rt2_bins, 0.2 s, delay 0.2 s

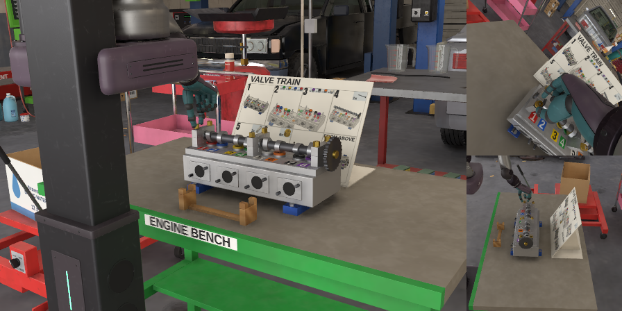R 411 145 179, 1 -2 -100, 98 20 0, 13, tips 15 27 124, 15 66 125, 6 44 73, -10 40 66, -22 39 59. Base. Camera -735 -825 499, 77 57 -27, 59 -81 -3

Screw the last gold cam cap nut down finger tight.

0 128 128 128 128 129 214 220 128 128 128 128 128 128 128 128 128 128 128 128 128 128 128 128 128 128
